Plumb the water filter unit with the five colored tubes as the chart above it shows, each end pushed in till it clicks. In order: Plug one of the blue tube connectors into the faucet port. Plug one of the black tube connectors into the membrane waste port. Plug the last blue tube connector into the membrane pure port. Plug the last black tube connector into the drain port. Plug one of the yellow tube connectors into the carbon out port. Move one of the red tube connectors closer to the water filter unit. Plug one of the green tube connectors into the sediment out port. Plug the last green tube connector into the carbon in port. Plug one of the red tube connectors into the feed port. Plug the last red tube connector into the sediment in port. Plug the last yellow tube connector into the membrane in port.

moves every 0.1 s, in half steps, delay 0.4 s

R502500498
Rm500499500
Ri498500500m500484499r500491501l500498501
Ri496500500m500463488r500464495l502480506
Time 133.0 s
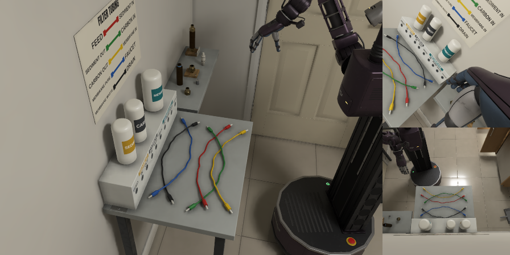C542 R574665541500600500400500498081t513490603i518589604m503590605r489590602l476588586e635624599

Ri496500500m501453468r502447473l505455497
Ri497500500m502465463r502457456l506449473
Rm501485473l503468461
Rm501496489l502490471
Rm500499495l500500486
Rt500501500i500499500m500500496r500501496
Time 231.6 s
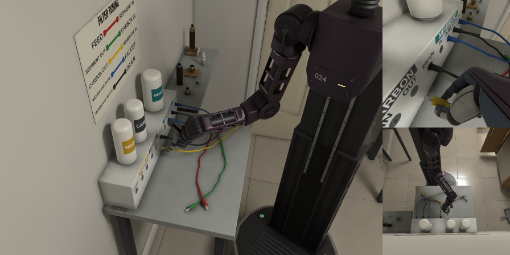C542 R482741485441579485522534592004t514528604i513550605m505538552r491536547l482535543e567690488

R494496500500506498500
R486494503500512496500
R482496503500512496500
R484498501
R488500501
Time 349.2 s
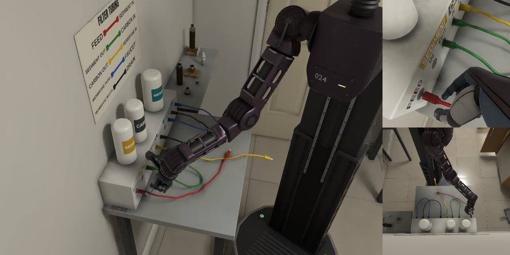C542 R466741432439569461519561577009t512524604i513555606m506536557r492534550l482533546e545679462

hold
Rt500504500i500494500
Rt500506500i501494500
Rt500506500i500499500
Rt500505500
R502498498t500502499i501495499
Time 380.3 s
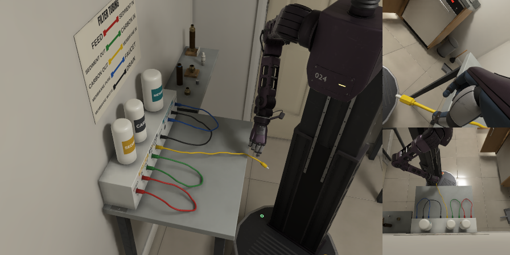C542 R571754492490599502482500402016t513519604i513560605m506536563r492534555l482533550e586655550

hold
hold
hold
hold
R498498498
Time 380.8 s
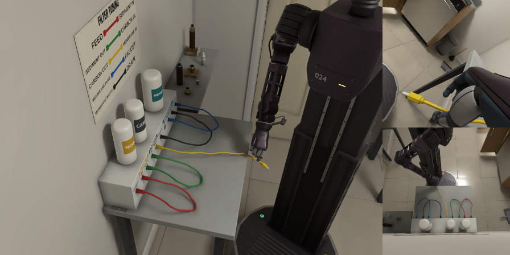C542 R572759492487599502481499402016t513519604i513560605m506536563r492534555l482533550e593659546

R498498500
hold
R500500498
hold
hold
R514508493t500505499i500496499
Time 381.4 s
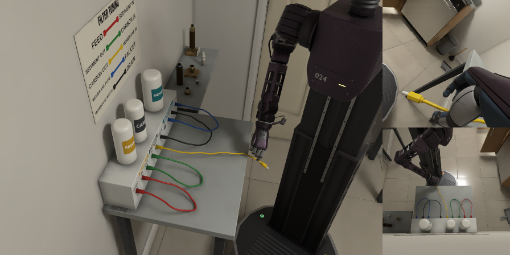C542 R572758492487599502481500402016t513519604i513560605m506536563r492534555l482533550e593658547

R526520492t501519495i502482495m500500498r500500499l500501499
R532530492502500502500t501508499i501493499m500500499r500499500l501500500
R528536492t502520493i503482493m500500498r500500498l500500498
R520536493t499490503i498509503m499500501r500500501l500500501
R512532493i498510503l500500501
R506522496t499487503
R502514498
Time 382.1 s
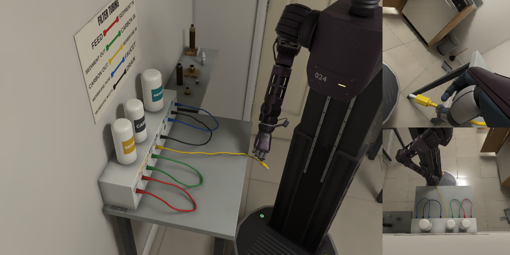C542 R576762492486599503481500402000t514531602i514548603m506536561r492534555l482533549e598661543

R500508500
hold
hold
hold
Rt500505500i500496500
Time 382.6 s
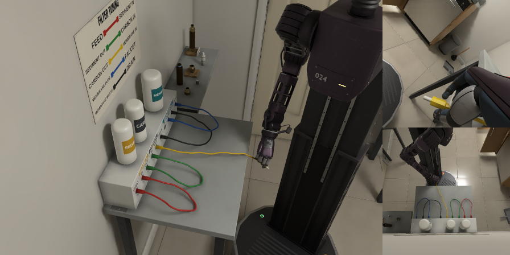C542 R579769491486599503481500402012t513522604i513556605m505536562r492534556l482533550e604666537

hold
Ri500496500
Rt500504500i500496500
Ri500495500
Rt499500500i500499500
Rt501509497i502491497m500500499r500500499l500500499
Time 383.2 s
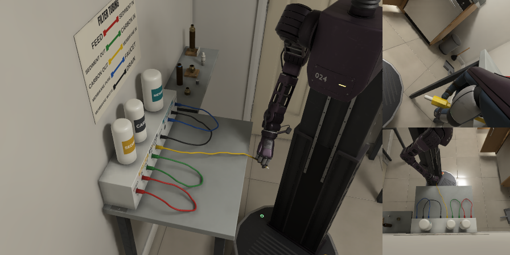C542 R579770491486599503481500402006t513526604i513553605m505536562r492534556l482533550e604666536

Rt502519493i503482492m501500497r500500497l501500498
Rt503526488i504476488
R502500496t503525489m500500497l501500498
Rt503525489m500500497r500500498l501500498
Ri504476488r500500498
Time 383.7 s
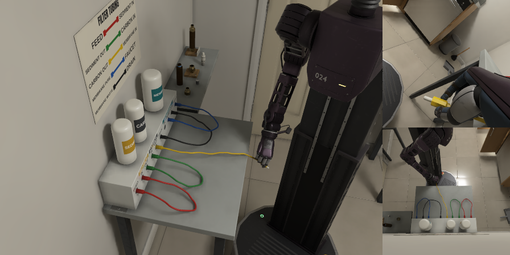C542 R579770491486599503481500402003t513527604i513550605m505536562r492534555l482533550e604666536

R500496498m500500497r500500498l500500498
R498484500500494498500
R496468502502486496500t504525489m500500497r500500498l500500498
R492452507504476494500
R493444510503472492500
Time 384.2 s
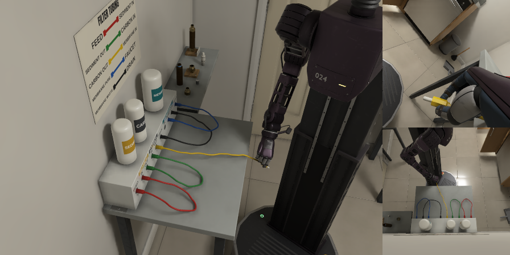C542 R579770491486599503481500402002t512529604i514550605m506537557r492534552l483533547e604666536

R497460508502480494500m500501498r500501498l500501499
R500484502502490496500
hold
R502500496500500500500
hold
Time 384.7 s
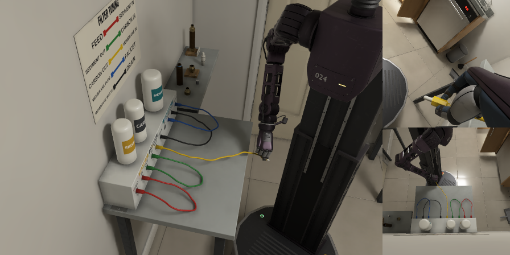C542 R577760493490599503497503400002t513528604i513550605m506537554r492533549l482533545e587659547

hold
R491474513506480496500
R486448531513462491500
R477442550521454489500
R474454558525456490500
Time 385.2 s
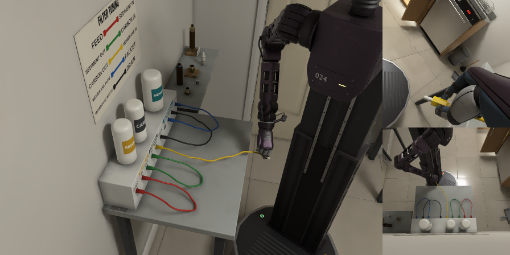C542 R578759493491600503499503400003t513528604i513550605m506538552r492534548l482534544e582658549

R474464564530456494500
R472470566530456498500
R466474562528456498500
R459476555526454498500
R451478545524452500500
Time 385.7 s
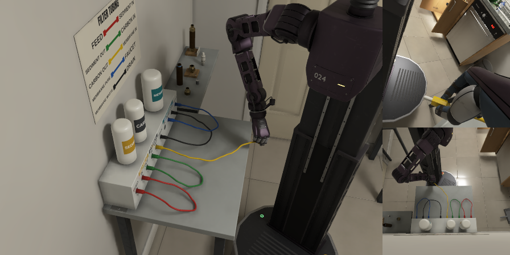C542 R573748504495599516531516406003t513528604i513550605m506538552r492534548l482534544e550647549

R448480537520452501500
R446482528518452499500
R443484522516450499500
R439484514514448499500
R437486510512450497500
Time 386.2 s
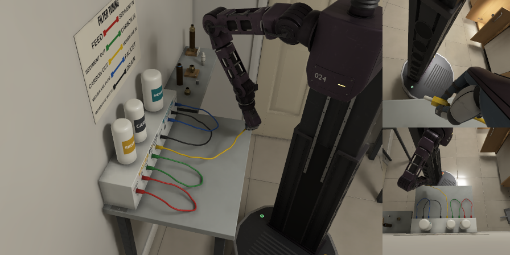C542 R561741520483592534567536435003t513528604i513550605m506538552r492534548l482534544e525634537

R434486504512450497500
R434488500512448497500
R434488496510448497500
R434490496510448495500
R435490494512448495500
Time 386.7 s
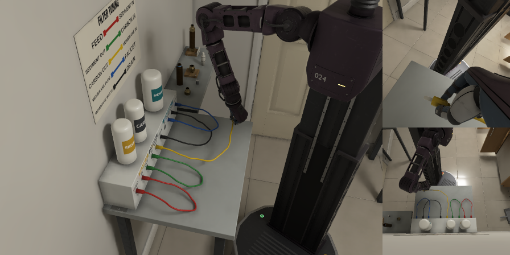C542 R545737524469589534588541475003t513528604i513550605m506538552r492534548l482534544e521629533

R435492492512448495500
R435494488514450493500
R435496486514450493500
R439498482516452493500
R441500482517452491500
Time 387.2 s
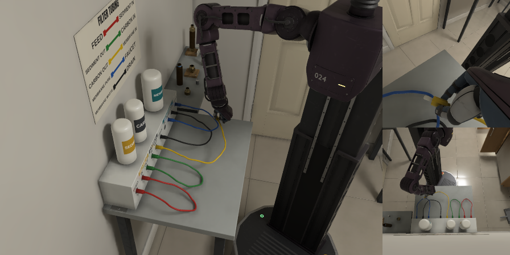C542 R529735524459587527591538516003t513528604i513550605m506538552r492534548l482534544e519628532

R442502478519452491500
R444504476521452491500
R446506473524454492500
R446508473524454494500
R446510477524454496500e489532457
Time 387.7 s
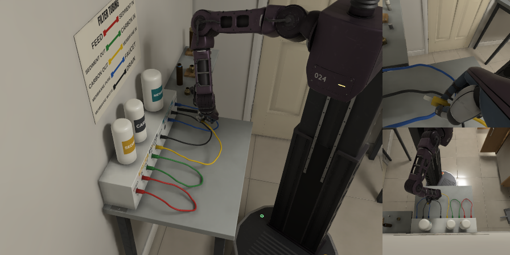C542 R513734520456588520578526557003t513528604i513550605m506538552r492534548l482534544e517633527

R447512481522454499500e487526451
R449514487518458501500e489520457
R455516493514464503500t505525488i505477489r499501499l500501499e494516464
R466514498508472505500e496514476
R476512500504480504500e497508484
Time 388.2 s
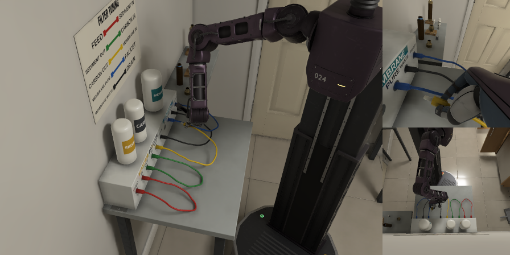C542 R499737514454587519549507587003t513528604i513550605m506538552r492534548l482534544e515641518

R488506501502490502500
R496502500t502524489r500501500
hold
hold
hold
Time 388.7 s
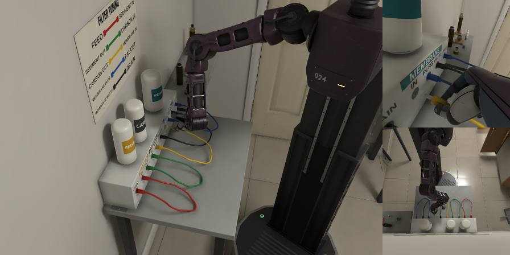C542 R489740513448584514524499597002t515529604i513550605m506538552r491535547l482535543e513645510

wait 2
R504498500
hold
R504498500t500524489i505476488
hold
R502500500
hold
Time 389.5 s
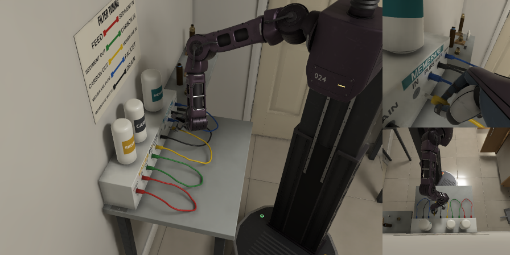C542 R489740514447584514524499597002t515529604i513550605m506538552r491536547l482535543e513645509

R500500500500498500500
R494502502500494500500
R486504505500492500500
R484502505
R486500503
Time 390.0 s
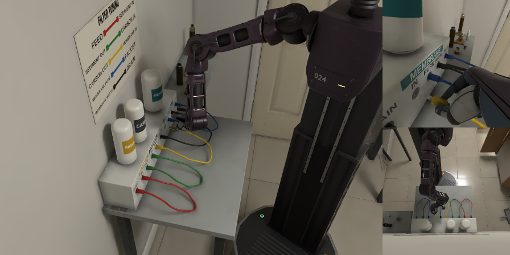C542 R489741514447584513524499597002t514529604i513550605m506538552r491536547l482535543e513645509

R488498501
R488498501
R490498501
R492496501
R492496501
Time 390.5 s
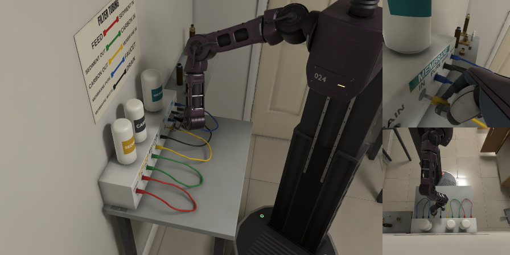C542 R485741515447584512520499598002t514529604i513550605m506538552r491536547l482535543e513645510

R492498501
R488498499
R486498497t503522490i505475487
hold
R490500497
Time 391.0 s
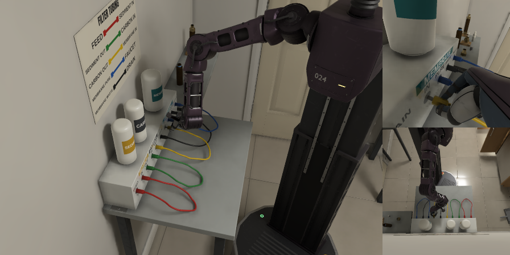C542 R483741516447584512521499598002t512530603i513551605m506538552r491536547l482535543e513645510

hold
R496500496500498502500
hold
hold
R500500498t501512496i502487495
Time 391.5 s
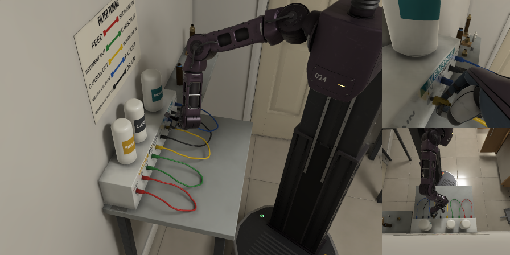C542 R482741516447584512521499598002t512530603i513551605m506538552r491536547l482535543e513645509

R502500500t499500500i500500501
R502500500t500498500i500502500
R504500500500500500500t500497500i500503500
R514500497500502496500
R522498493498504494500
R524498492497506492500i500499500
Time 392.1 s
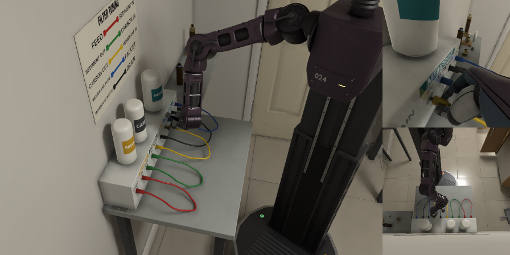C542 R482741516447584511520499598003t512529604i513552605m506538552r491536547l482535543e513645509

R520500493t500498500i500499500m500499503r500500501l500500501
R512500495500502496500i499500500m500500505r500497503l500499503
Ri500501500m500499504r500498505l501498504
Rt500499501m500500506r500499503l501499504
Rr500500502l500500503
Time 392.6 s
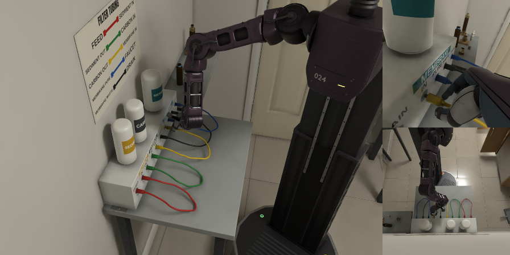C542 R486741515451586512523500597007t512526604i513554605m506538552r491536547l482535543e513644510

Rm500500504r500500502l500500502
Rt501505500i500495500m500500503r500500504l500499502
Rt501506500r500500503
Ri500495500
Rt500505500i501495500
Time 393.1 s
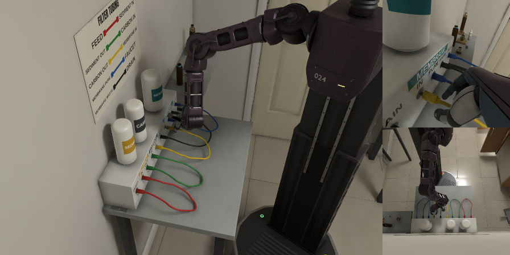C542 R487741514452587512523500597009t512524604i513555605m506537560r491534552l482533548e513644510

Rt500505500i501495500
Rt500505500i501494500
Rt500505500i500498500
Rt500507499i500499499
Rt500508499
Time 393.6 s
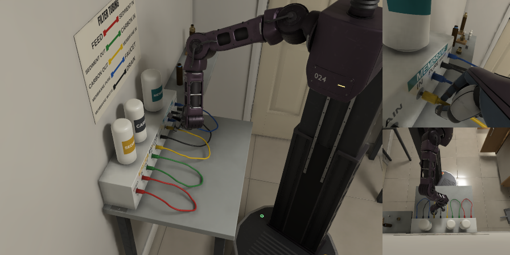C542 R487741514452587512523500597000t513531605i513549606m506536563r492534555l482532550e513644510

Rt500508499i500495499
Rt501508497i502487497m500500499r500500499
Rt502511495i503484495m500500497r500500497l501501498
R498498500t502514495i503482494
R490498501t501516495m500500497
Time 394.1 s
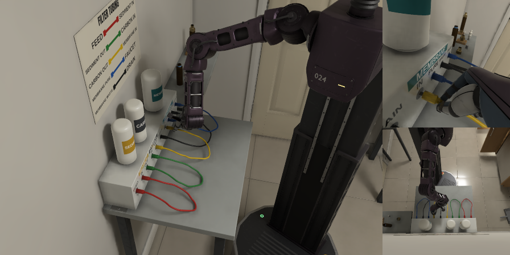C542 R487741514452587512523500597000t512535605i513550606m506537563r492534555l482532550e513644510

R482496501t501517495i503483494m500500497r500500498l501500498
R476496502t502519494i504481493r500500498
R468496504t502521493i503478492m500500497r500500498l500500498
R464498504t503522491i504475490r500500498l500500498
R468498504t507524491i505472489m500500497r500500498
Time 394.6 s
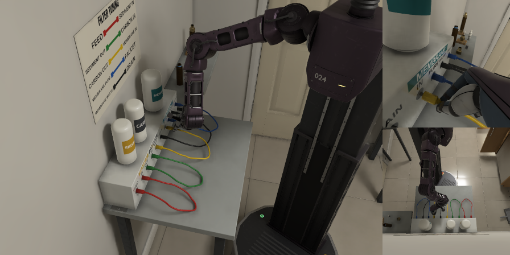C542 R487741515452587512523500597000t512534606i513548607m506537560r492534553l482533548e513644510

R470498502t510527490i506471487r500501498l500501498
Rt510524491i505473488r500501498
Rt510518495i504479493m500500498
Rt509512497i503484495m500499499r500501500l500500501
Rm500499501r500501502l500500502
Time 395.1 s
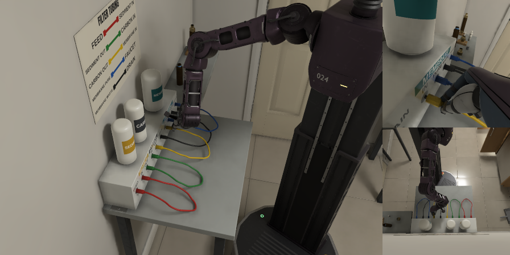C542 R484740515453587512524500597000t504536605i513549607m506537556r492534549l482533545e513644510

hold
Rm500499502r500500502l500500502
hold
R476502500r500499501
R474502498
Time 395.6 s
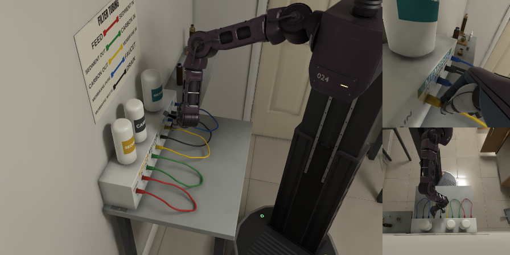C542 R483740515453587512524499597000t504535605i513549607m505538556r492535549l482534544e512644510

hold
hold
R484502499
R494500498
R500500498m500500501
R504500498
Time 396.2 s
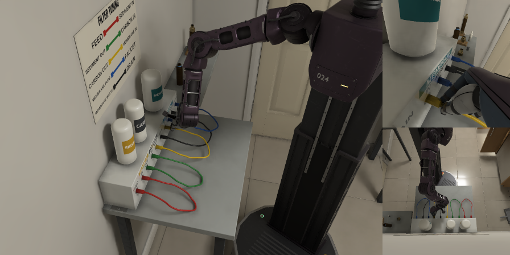C542 R483739515453587512524499597000t504535605i513549607m505537557r492534551l482534546e512644510

R504500498
R502500496
hold
hold
Rt507512497i501488496r500500501
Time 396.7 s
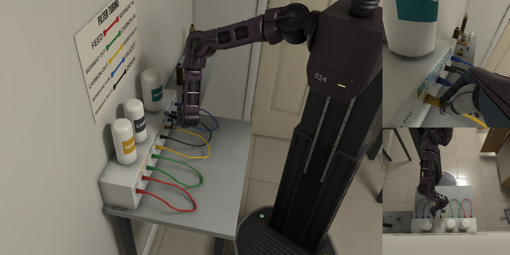C542 R484739515452587512524500597000t506534605i514548607m505537558r492534551l482534546e512643511

Rt506501500i499498499m500500502r500500502l500500501
Rt506490499i498509499m500500504r500499503
Rt506487499i498513499l500500501
R502500496t505487498i499513497r500500503l501499503
Rt502492499i500508499
Rt500497500i500502500
hold
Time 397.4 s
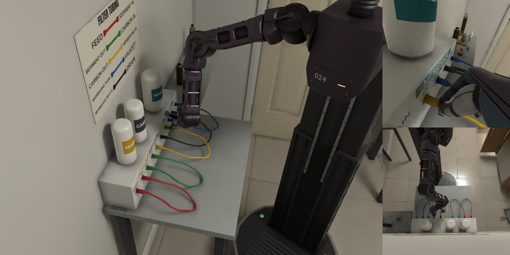C542 R484739515451587512523500597003t510529605i513551607m505537561r492534554l482534547e512643511

hold
hold
R506492498500502500500
R514478497498504500500
R522460495490508503500
R530446494482514503500
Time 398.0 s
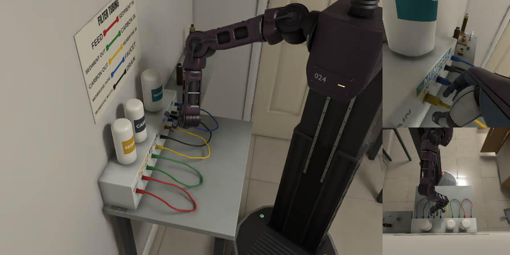C542 R484740515452587512523500597017t513519605i513560605m505537562r492534556l482533550e512643511

R534440494474520504500
R536442494470522504500
R534446494466524506500
R530450494466524508500
R528456494468524508500
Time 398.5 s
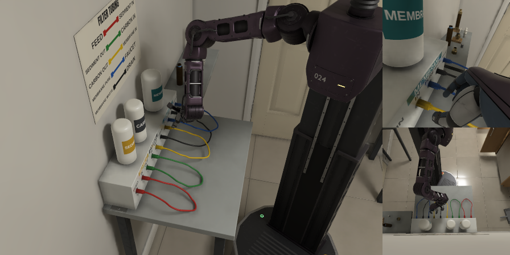C542 R489731514451587508530508595017t513519605i513560605m505537562r492534556l482533550e512637517

R524462494472520508500
R518474495480516507500
hold
hold
R500500498
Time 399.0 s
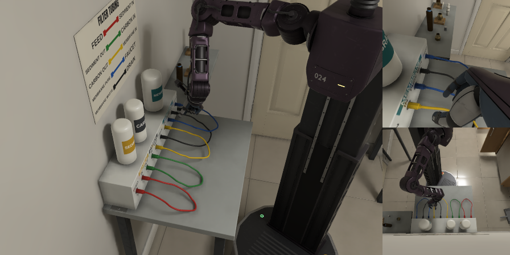C542 R497717512445583493548538579017t513519605i513560605m505537562r492534556l482533550e519621533

hold
hold
hold
hold
R502498498
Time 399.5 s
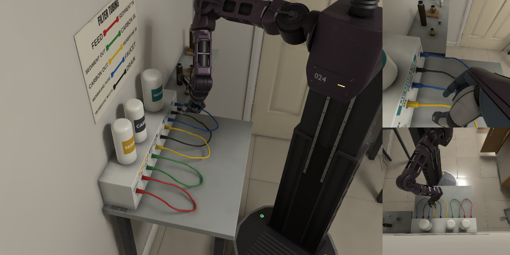C542 R497716512443582492550542576017t513519605i513560605m505537562r492534556l482533550e520619534

hold
hold
hold
hold
hold
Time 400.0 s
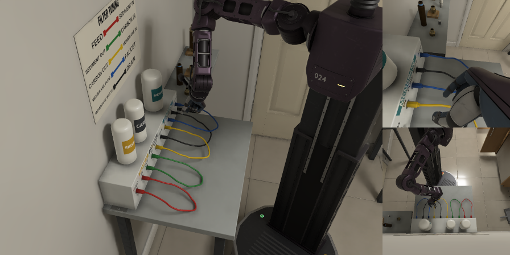C542 R498716512444582492550542576017t513519605i513560605m505537562r492534556l482533550e520619534

hold
hold
hold
hold
hold
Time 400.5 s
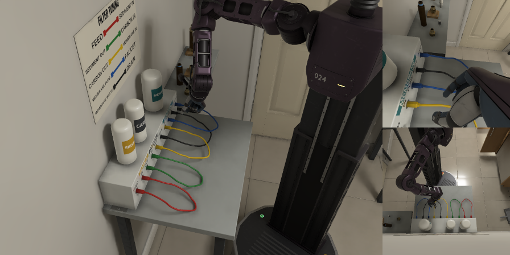C542 R498716512444582492550542576017t513519605i513560605m505537562r492534556l482533550e520619534

done
